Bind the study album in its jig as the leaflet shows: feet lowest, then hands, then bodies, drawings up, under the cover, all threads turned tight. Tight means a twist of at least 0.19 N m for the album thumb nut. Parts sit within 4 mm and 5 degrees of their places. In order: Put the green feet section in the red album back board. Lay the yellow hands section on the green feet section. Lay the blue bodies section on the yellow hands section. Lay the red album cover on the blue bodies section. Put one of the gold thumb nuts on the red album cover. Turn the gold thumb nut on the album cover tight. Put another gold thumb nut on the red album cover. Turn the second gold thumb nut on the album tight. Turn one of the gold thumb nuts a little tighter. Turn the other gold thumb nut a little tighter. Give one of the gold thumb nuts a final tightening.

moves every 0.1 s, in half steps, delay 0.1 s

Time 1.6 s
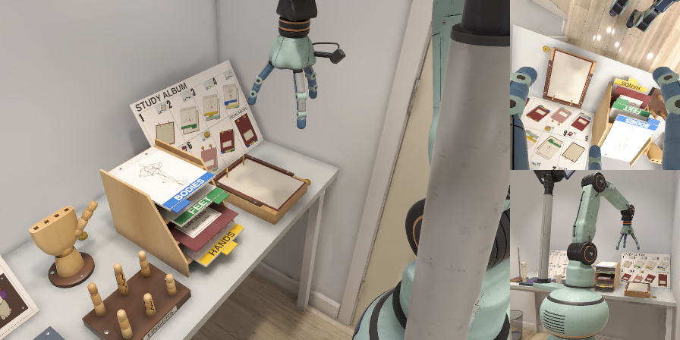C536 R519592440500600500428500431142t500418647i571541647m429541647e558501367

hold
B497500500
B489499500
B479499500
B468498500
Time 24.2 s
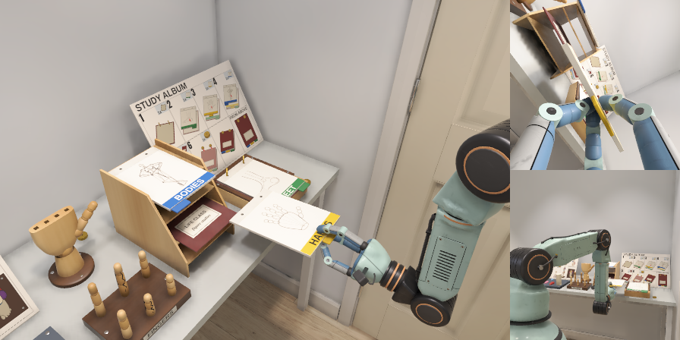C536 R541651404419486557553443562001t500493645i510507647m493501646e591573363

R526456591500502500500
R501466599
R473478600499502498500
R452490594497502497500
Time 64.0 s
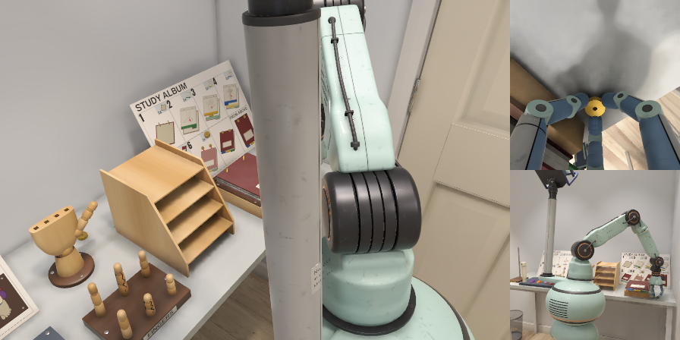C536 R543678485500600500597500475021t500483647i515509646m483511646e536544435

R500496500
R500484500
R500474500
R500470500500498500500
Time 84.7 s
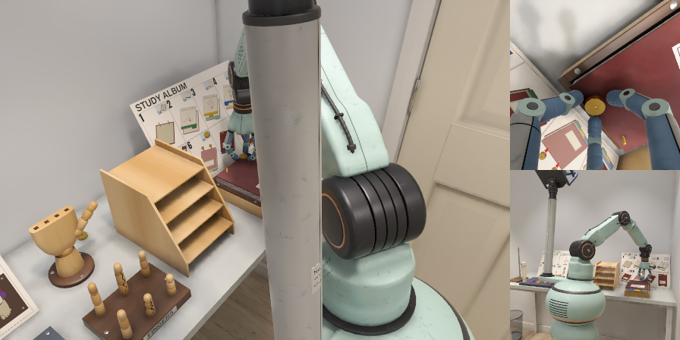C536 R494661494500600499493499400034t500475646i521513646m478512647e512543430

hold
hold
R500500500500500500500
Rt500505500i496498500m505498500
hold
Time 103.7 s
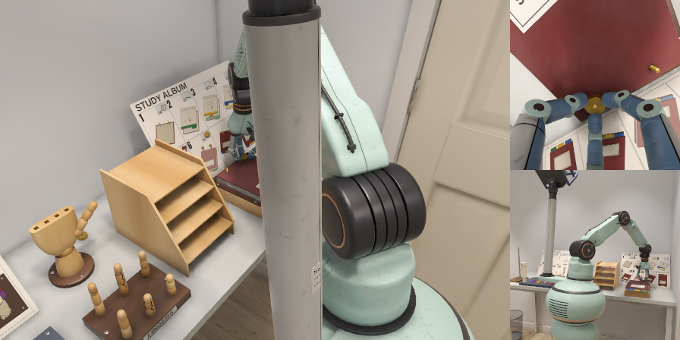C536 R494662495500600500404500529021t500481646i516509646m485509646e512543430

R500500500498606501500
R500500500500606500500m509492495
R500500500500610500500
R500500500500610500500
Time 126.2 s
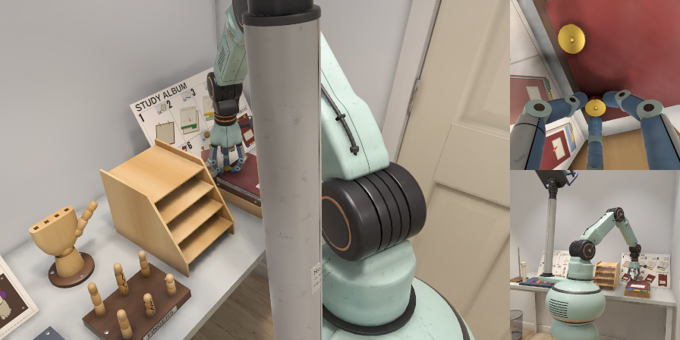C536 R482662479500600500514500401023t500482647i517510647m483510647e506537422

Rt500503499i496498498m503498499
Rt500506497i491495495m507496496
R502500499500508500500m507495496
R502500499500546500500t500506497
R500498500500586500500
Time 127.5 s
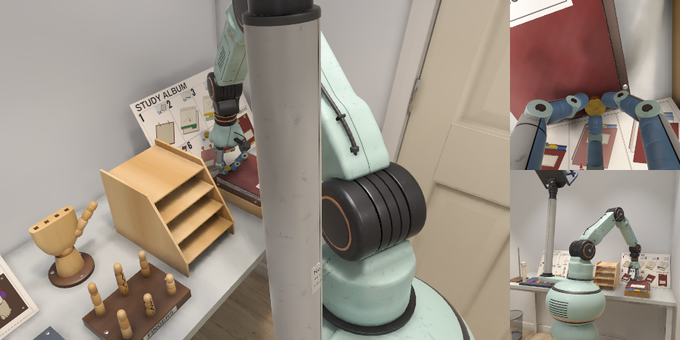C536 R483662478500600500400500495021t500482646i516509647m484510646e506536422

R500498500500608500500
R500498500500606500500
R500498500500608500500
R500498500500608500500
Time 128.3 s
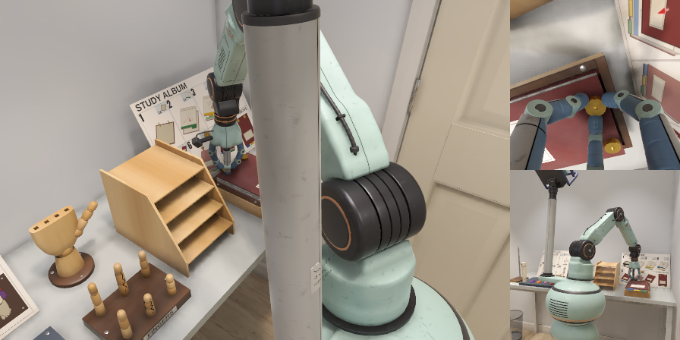C536 R483662478500600500501500600021t500483646i516509647m484510646e506536422

R500498500500608500500
R500498500500608500500
R500498500500608500500
R500498500500606500500
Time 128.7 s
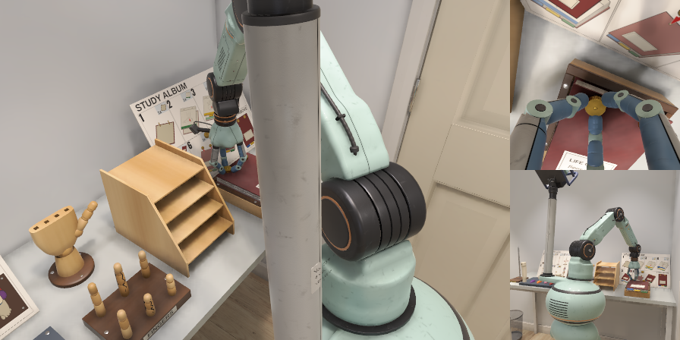C536 R482662478500600500574500568021t500482646i516509646m484510646e506536422

R500498500500608500500
R500498500500606500500
R500498500500606500500
R500498500500600500500m509493495
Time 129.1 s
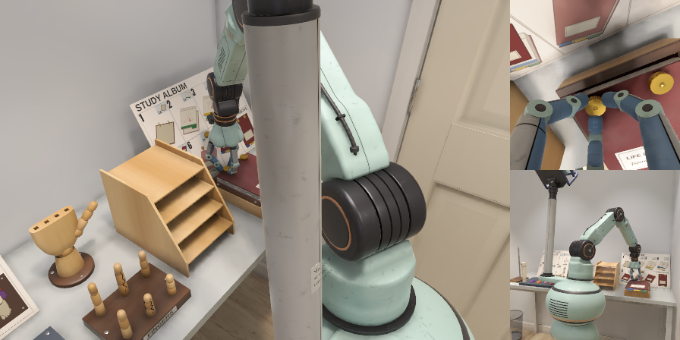C536 R482662478500600500600500493021t500482646i516509646m484510646e506536422

R502498499500564500500
hold
hold
hold
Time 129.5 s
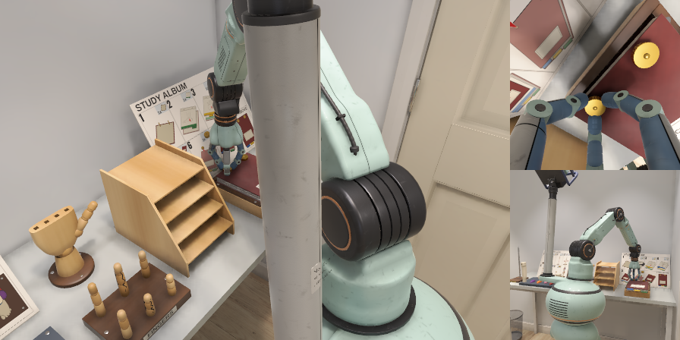C536 R482662478500600500590500456021t500482646i516508646m484509646e506536422

Rt500507497i490496496m508495496
Rt500506498i492497497m506496497
R500496500
hold
Rt500506497
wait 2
Rt500503499i496498499m503498499
R500496500t500500501i500499500m501500500
Rt500498500i502501500m498501500
Rt500496500i503502500m496502500
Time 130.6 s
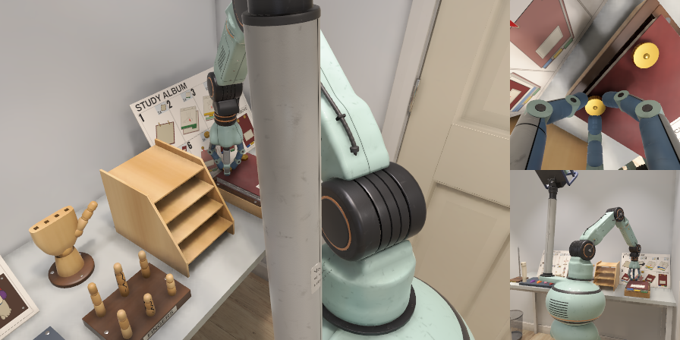C536 R482662478500600500590500456023t500481647i517509647m482510647e506536422

Rt500493499i505503499m495503499
Rt500495500
Rm499501500
Ri501501500
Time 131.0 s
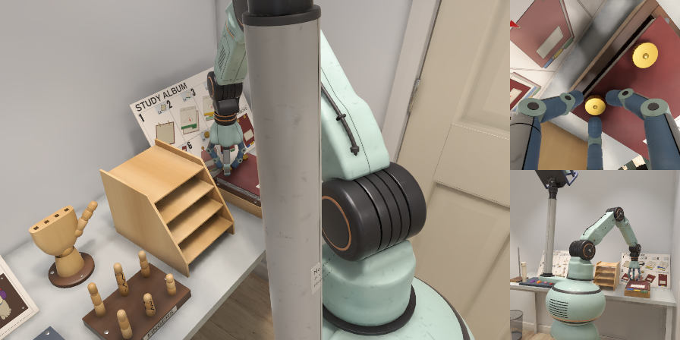C536 R482661478500600500590500456034t500475647i521512646m478513646e506536422

hold
R500498500
R500496500500476500500
R502498499500434500500
R502500499500404500500
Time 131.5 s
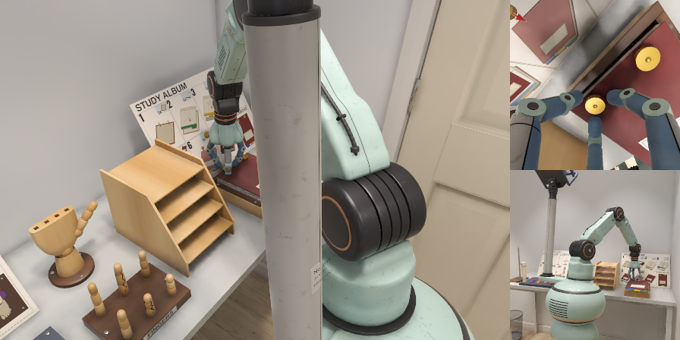C536 R482661478500600500595500470034t500475647i522513646m479512646e506536421

R500500500500394500500
R500500500501392502500
R499500498501392502500
R500500500500394500500
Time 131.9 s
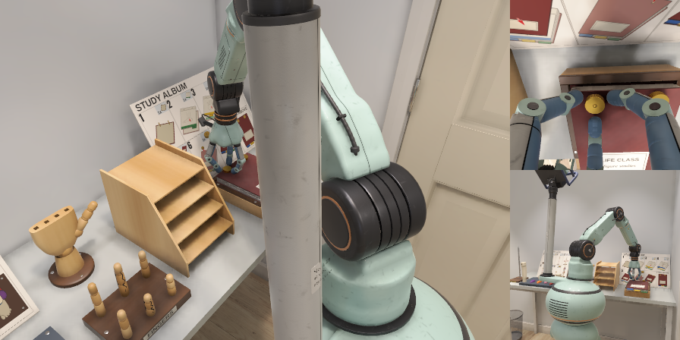C536 R483661478499600500588500547034t500475647i522513646m479512646e506536421

R500500500500392500500
R500500500500392500500
R500500500500394500500
R500500500500394500500
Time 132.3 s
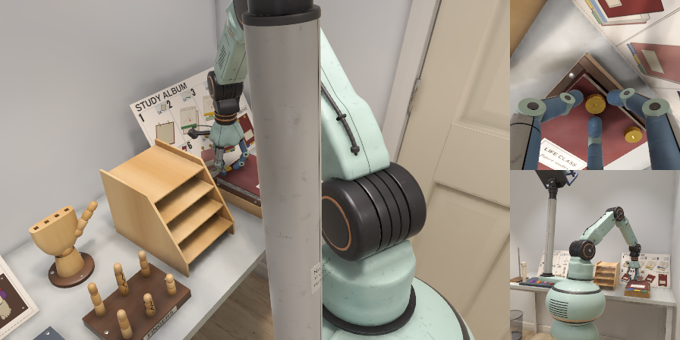C536 R483661478500600500526500597034t500475647i522513646m479512646e506536421

R500500500500394500500
R500500500500392500500
R500500500500392500500
R500500500500394500500
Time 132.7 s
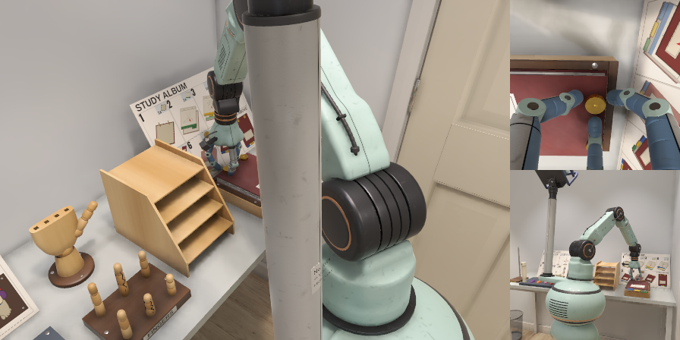C536 R483661478500600500448500585034t500475647i522513646m479512646e506536421

R500500500500392500500
R500500500500394500500
R500500500500392500500
R500500500500392500500
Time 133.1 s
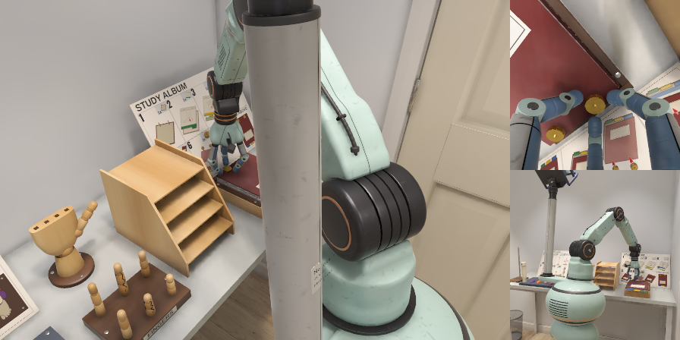C536 R483661478500600500402500521034t500475647i522513646m479512646e506536421

R500500500500392500500
R500500500500392500500
R500500500500392500500
R500500500501394502500
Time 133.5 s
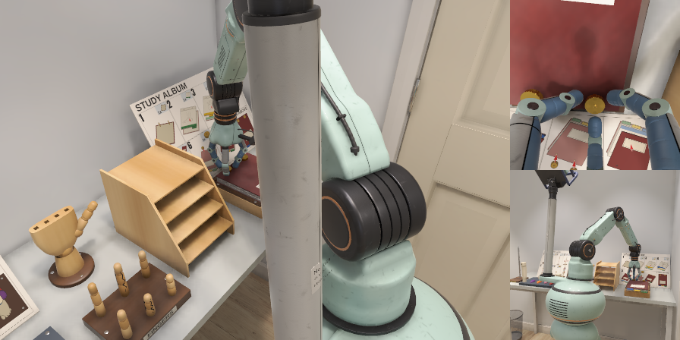C536 R483661478500600500418500442034t500475647i522513646m479512646e506536421

R500502500501394502500
R500502500502392499500
R500502500502394499500
R500502500500418500500
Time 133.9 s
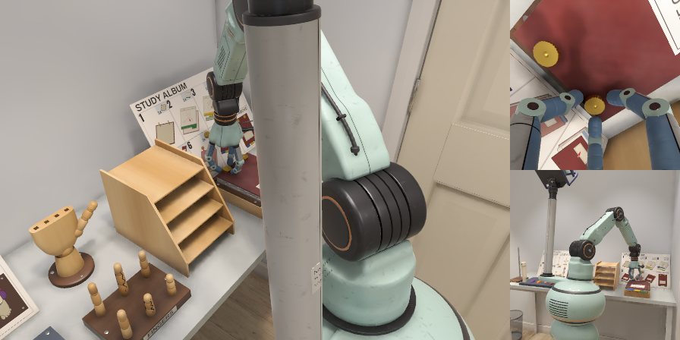C536 R483661478501600500486501401034t500475647i522513646m479512646e506536421

R500500500500460500500
R500500500
hold
hold
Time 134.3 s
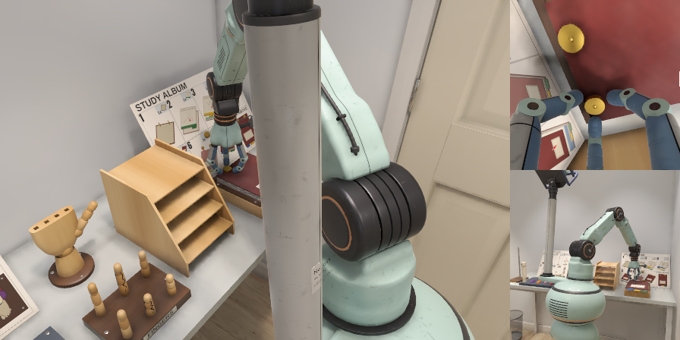C536 R483661478500600501514501401034t500475647i522513646m479512646e506536421

hold
hold
R500502500
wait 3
Rt500506500i496498500m504498500
hold
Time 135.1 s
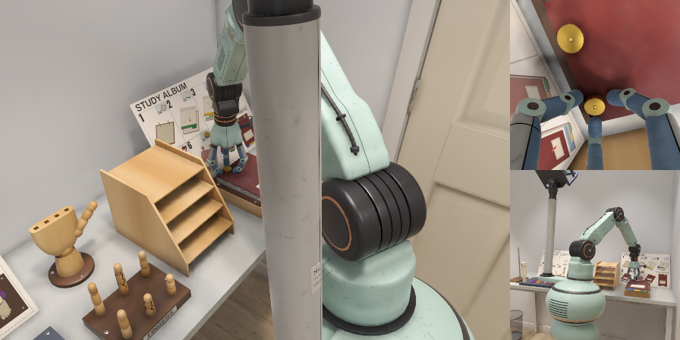C536 R483662478500600501513501401034t500475647i522513646m479512646e506536421

Rt500506500i496498500m504498500
Rt500506500i496498500m504498500
Rt500501499i496498500m504498500
Rt500500499i496497500m504497500
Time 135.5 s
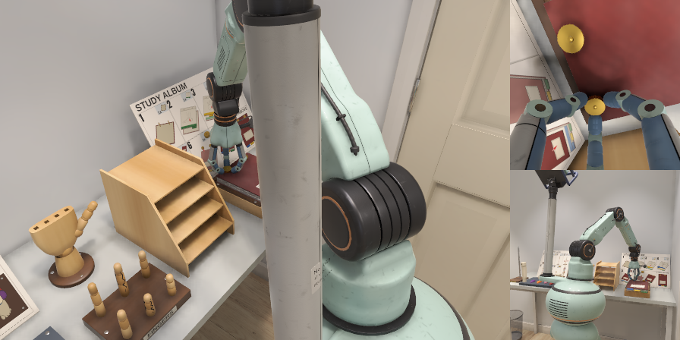C536 R483662478500600501513501401023t500481648i517510647m483510647e506536421

Rt500504498i498499499m502499499
Rt500508498i495497497m505497497
Rt500512496i491495495m509495495
Ri489494494m511493494
R500500500500524500500
R499500498500568500500
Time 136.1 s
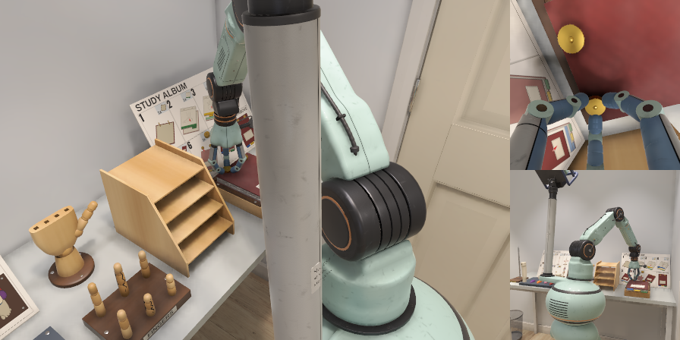C536 R483662478500600501511501401020t500482647i516509646m484510646e506536422

R499500498500598500500
R500500500498606501500
R500500500498606501500
R500500500500606500500
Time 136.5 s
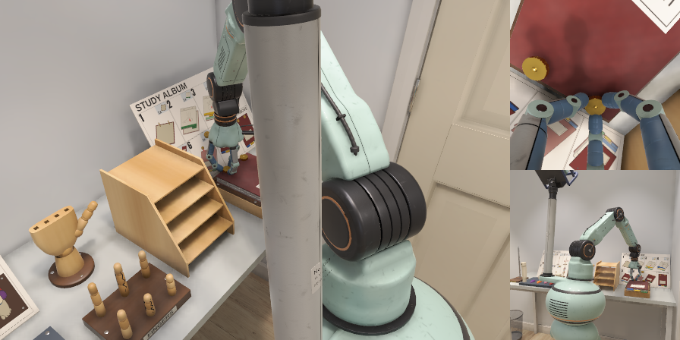C536 R483662478500600500443500418020t500482647i516509646m484510646e506536422

R497500500500608500500
R497500500500608500500
R500500500499608498500
R500500500500608500500
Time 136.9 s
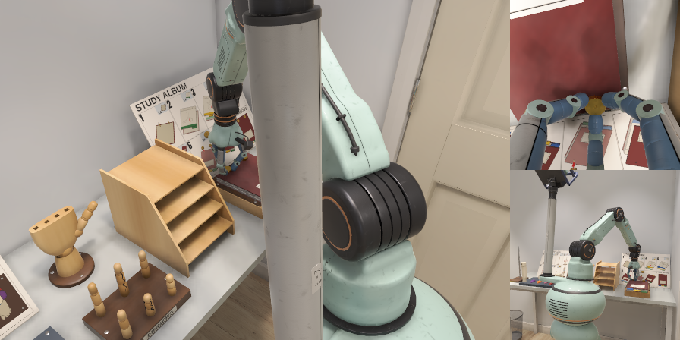C536 R482662478500600500401500485020t500482647i516509646m484510646e506536422

R498500501500608500500
R498498501500606500500
R498500501500606500500
R498500501500608500500
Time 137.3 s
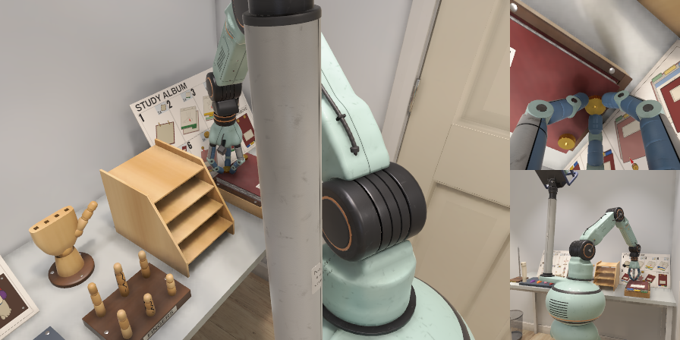C536 R482662478501600500422501562020t500482647i516509646m484510646e506536422

R501498502500608500500
R501500502500606500500
R500500500500606500500
R500498500501608502500m509492495
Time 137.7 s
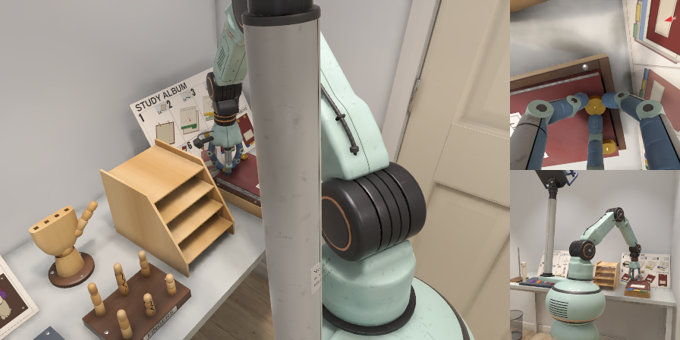C536 R482662478500600499491501600020t500482647i516509646m485510646e506537422

R500500500501608502500
R500500500500606500500
R500498500500608500500
R500500500500608500500
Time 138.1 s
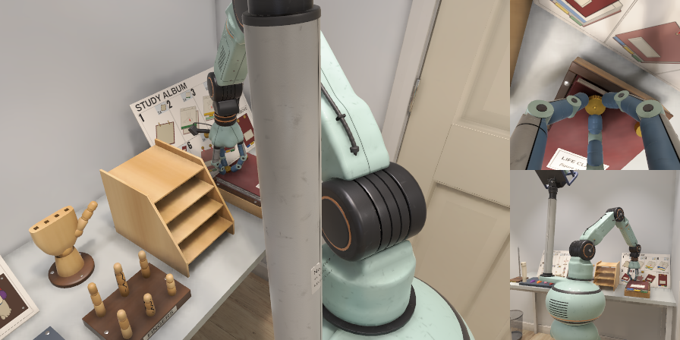C536 R482662478500600500567500574020t500482647i516509646m484509646e506536422

R502500499500606500500
R502498499500608500500
R502498499500608500500
R502500499500608500500
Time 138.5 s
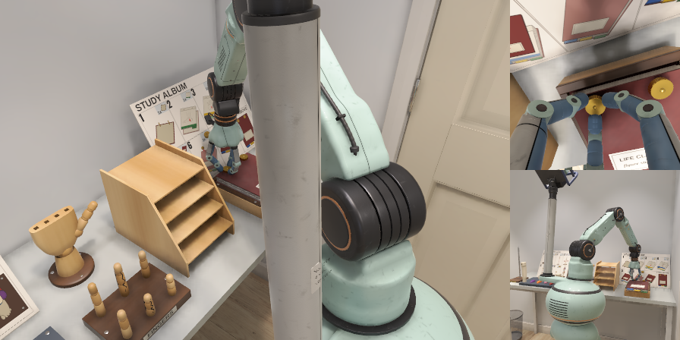C536 R482662478499600500600501502020t500482647i516509646m484509646e506536422

R502500499499582498500
R500498500499540498500
hold
hold
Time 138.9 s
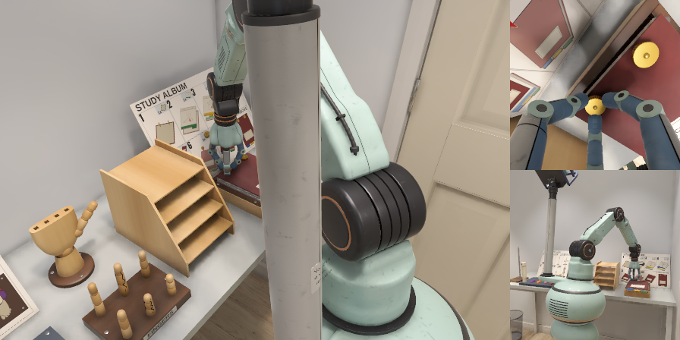C536 R482662478500600500590500455020t500482647i516509646m484509646e506536422

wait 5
R500496500t500505498i495497498m505496498
Rt500499500i500499500m501500500
R500496500t500498500i502501500m498501500
R500494500500492500500t500496500i504502500m496502500
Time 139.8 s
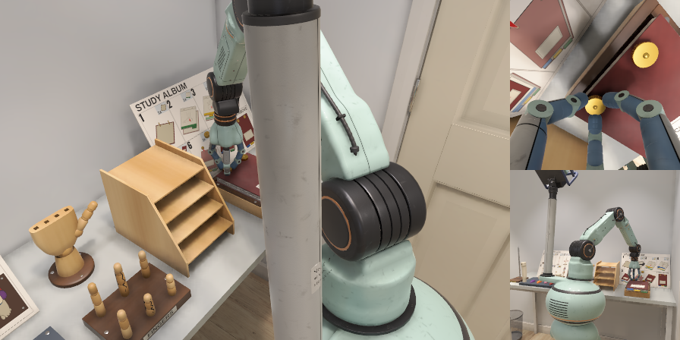C536 R482662478500600500590500456023t500481647i517510647m483510647e506536422

R500496500500456500500t500493499i505503499m494503499
R500500500500416500500i504503500m496502500
R500500500500396500500t500497500i502501500
R500500500500392500500
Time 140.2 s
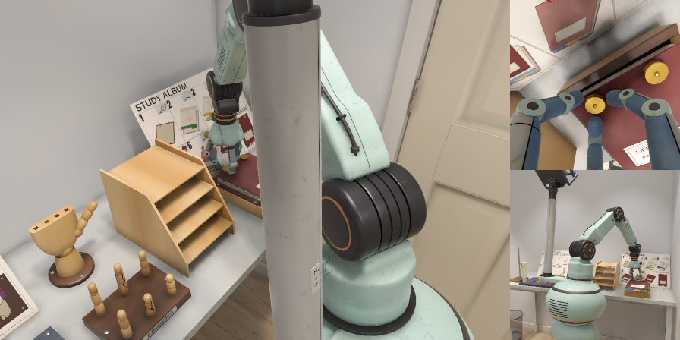C536 R482661478500600500600500498034t500475647i521512646m478512646e506536421

R500500500500392500500
R500500500498392501500
R500500500498392501500
R500500500500394500500
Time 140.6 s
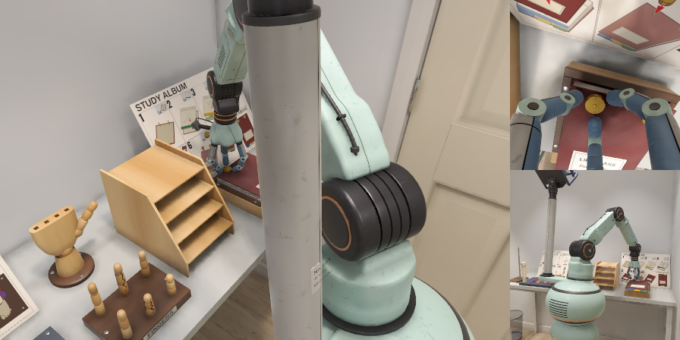C536 R482661478500600500570500571034t500475647i521512646m478513647e506536421

R500500500500392500500
R500500500500392500500
R500500500500392500500
R500500500500392500500
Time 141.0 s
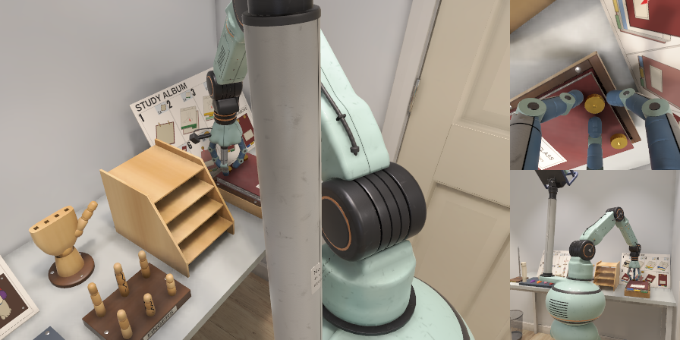C536 R482661478500600500496500600034t500475647i521512646m478513647e506536422

R500500500500392500500
R500500500500392500500
R500500500500392500500
R500500500500392500500
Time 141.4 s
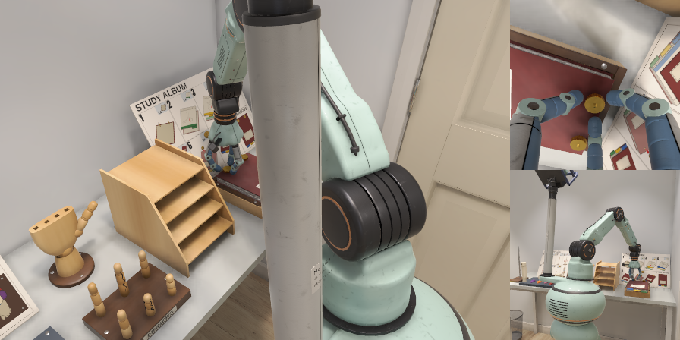C536 R482661478500600500424500565034t500475647i521512646m478513647e506536421

R500500500500392500500
R500500500500394500500
R500500500500394500500
R500500500500392500500
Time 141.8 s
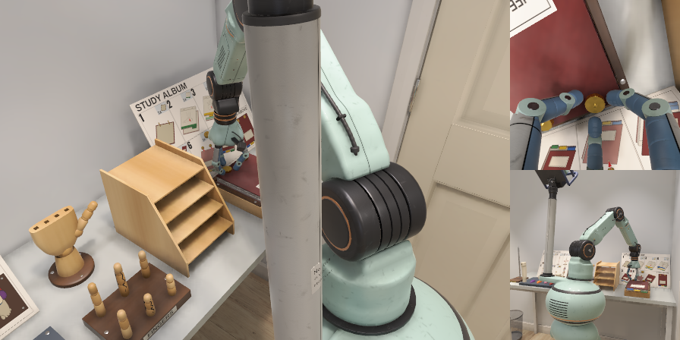C536 R482661478500600500401500489034t500475647i521512646m478513647e506536421

R500500500500392500500
R499500498500392500500
R499502498500392500500
R500502500500392500500
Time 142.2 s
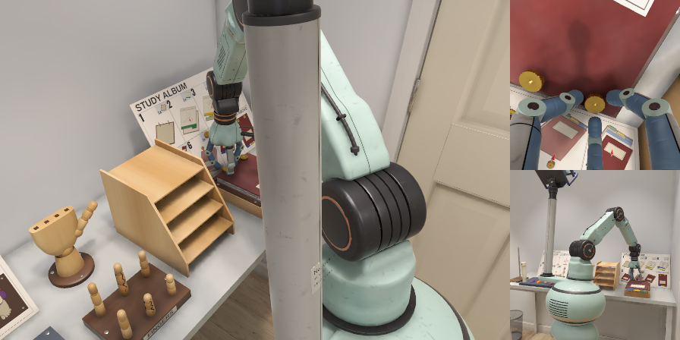C536 R482661478500600500440500420034t500475647i521512646m478513647e506536421

R501502502500394500500
R500502500500400500500
R500502500501440502500
R500502500501478502500
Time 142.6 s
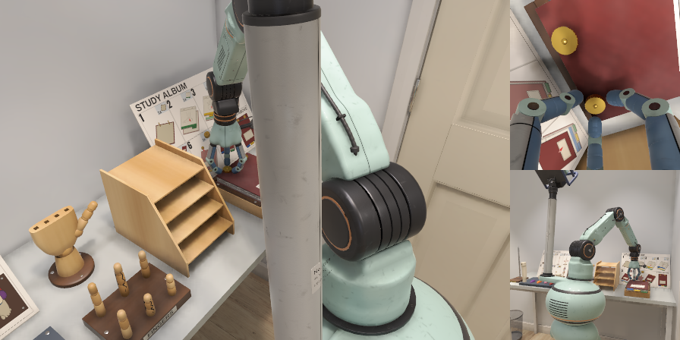C536 R482661478500600500510500401034t500475647i521512646m478513647e506536422

R500500500500496500500
hold
hold
hold
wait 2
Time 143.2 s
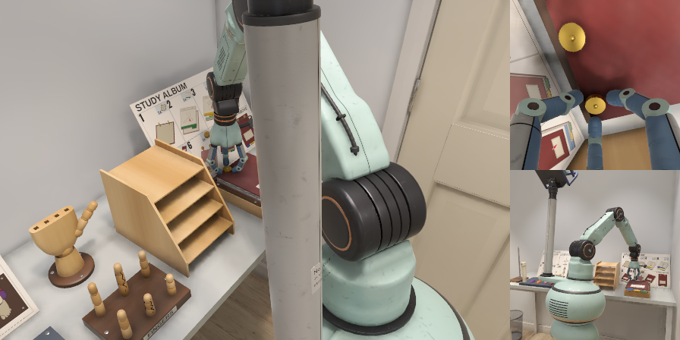C536 R482662478500600500514500401034t500475647i521512646m478513647e506536422

R500502500
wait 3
Rt500506500i496498501m504498500
hold
Rt500506500i496498500m505497500
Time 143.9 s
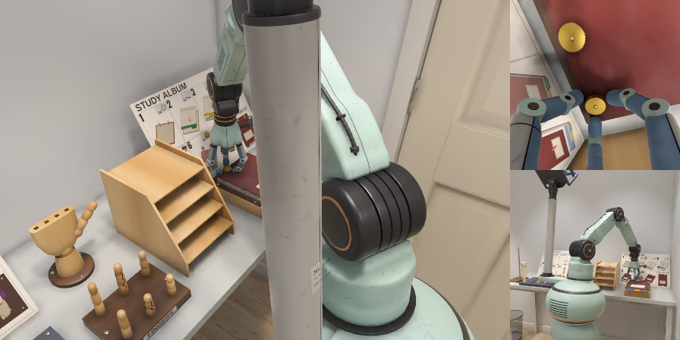C536 R482662478500600500514500401033t500476647i521512646m479512647e506536422

Rt500506500i495497500m505497500
Rt500502500i495497500m505497500
Rt500501499i499499499m505497500
Rt500505498i496497497m503498498
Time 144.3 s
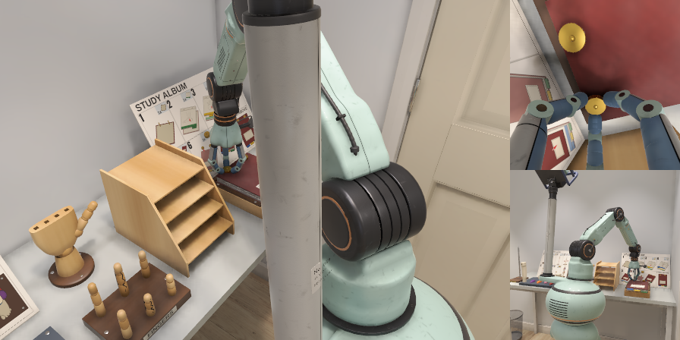C536 R482662478500600500514500401022t500481648i517510648m484509647e506536422

Rt500509496i492495495m507496496
Ri490495495m508496495
Ri491495496
R502498499500524500500
R500498500500568500500
R500500500500598500500
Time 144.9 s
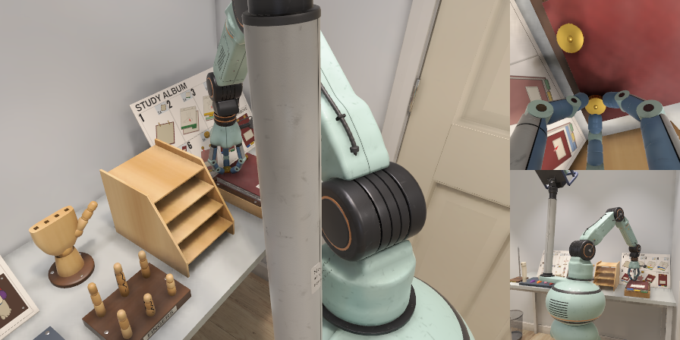C536 R482662478500600500507500400021t500482647i517509647m485509646e506536422

R501500502500606500500
R501498502500608500500t500509496i489494495m508493495
R500498500499608498500t500510496i488494494m509492495
R500500500499606498500i487493494m510492495
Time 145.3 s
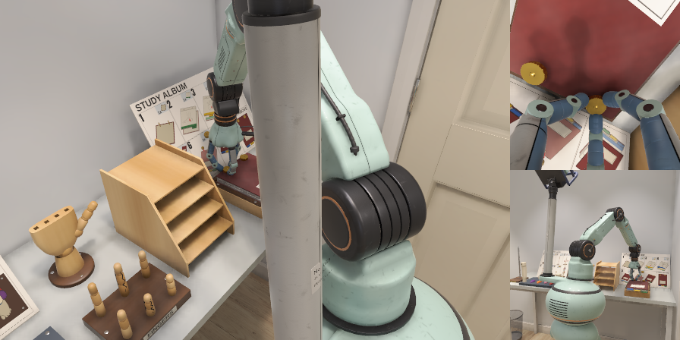C536 R483662478500600500435500424021t500483647i517509647m485510646e506536422

R500500500500608500500
R500498500500608500500
R501498502500608500500i487494494
R501500502500608500500
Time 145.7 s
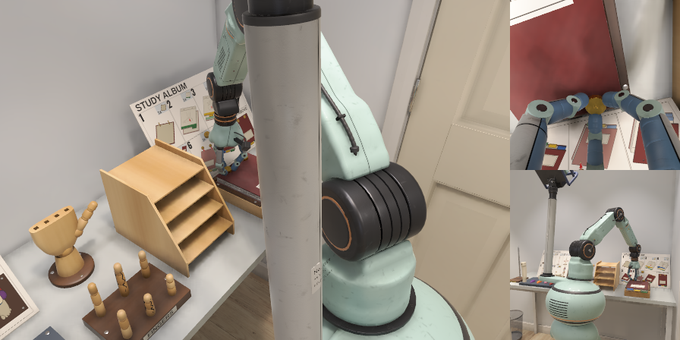C536 R483662478501600500400501495020t500482647i517509647m485509646e506537422

R502498499500606500500
R502498499500606500500
R500500500500608500500
R500498500500608500500
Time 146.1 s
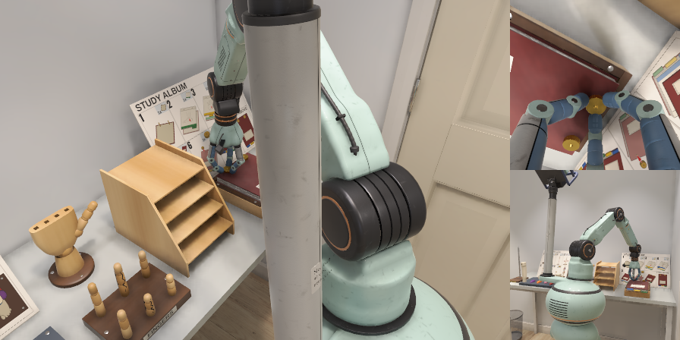C536 R483662478500600500428501569020t500483647i517510647m485509647e506536422

R500498500500608500500
R500500500500608500500
R502498499500606500500
R502498499500606500500
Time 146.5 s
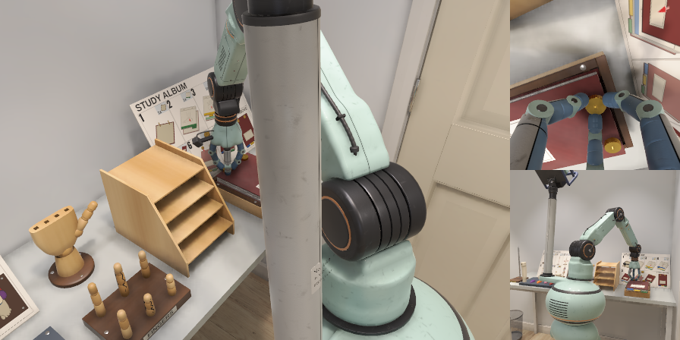C536 R483662478500600500501500600020t500483647i517510647m485509647e506536422

R500500500500608500500
R500498500500608500500
R500498500500608500500
R500498500500608500500
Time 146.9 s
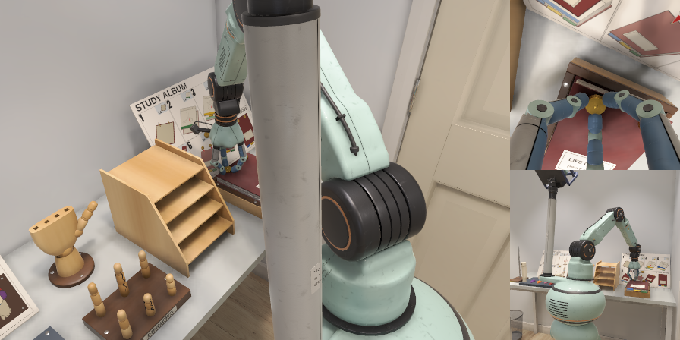C536 R483662478500600500573500568020t500482647i517509647m485509647e506536422

R500498500500608500500
R500498500500606500500
R500498500500606500500
R500498500500584500500
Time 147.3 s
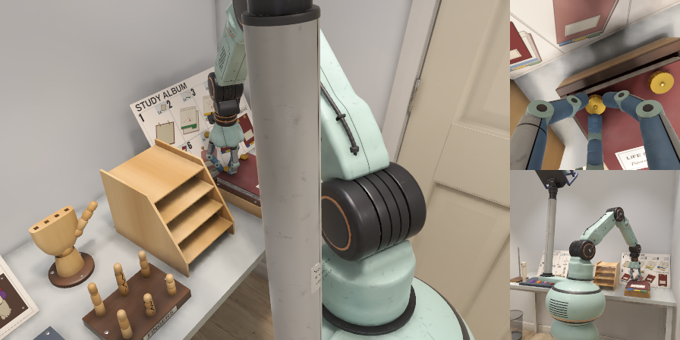C536 R483662478499600500600501493020t500482647i516509647m485509647e506536422

R500498500500540500500
Rt500509496i490495495m509493495
Rt500507497i492495497m507494496
hold
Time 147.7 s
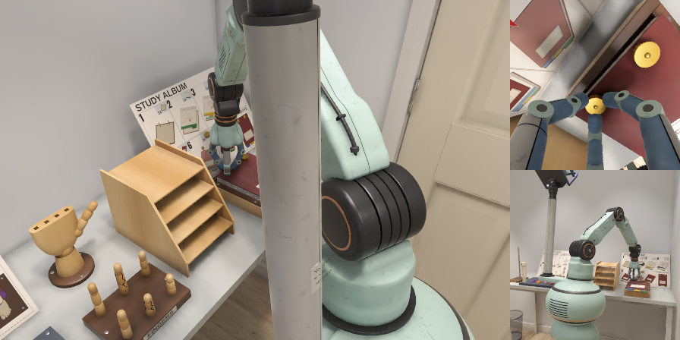C536 R482662478499600500590501456020t500482647i516509647m485509647e506536422

Rt500508497
Ri491495496
R502498499
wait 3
R500496500t500504498i496498498m504497498
Rt500501500i499500500m501500500
R500494500t500498500i502501500m498501500
R500494500500492500500t500496500i504502500m496502500
R500496500500452500500t500492499i506504499m493504499
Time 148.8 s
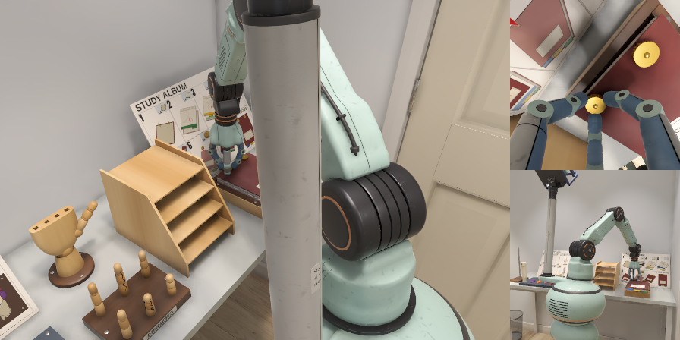C536 R483661478499600500590501457023t500481648i518510648m483509647e506536421

R500500500500408500500t500494499i504503499m495503499
R501500502500388500500i502501500m497502500
R501500502500384500500t500500499
R500500500500384500500t500501500
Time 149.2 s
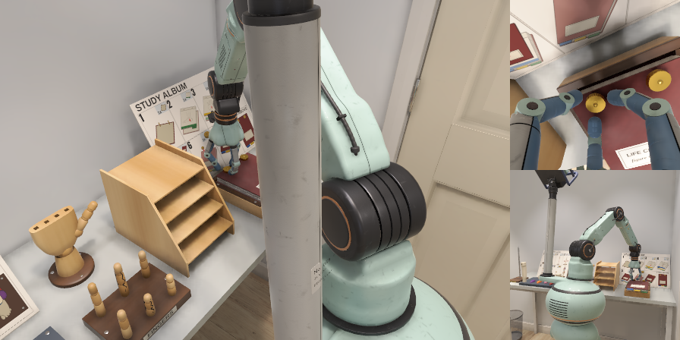C536 R483661478499600500599501513035t500474647i522513647m478512646e506536421

R500500500500384500500i499500500
R500500500500384500500
R500500500501384502500
R500500500501384502500
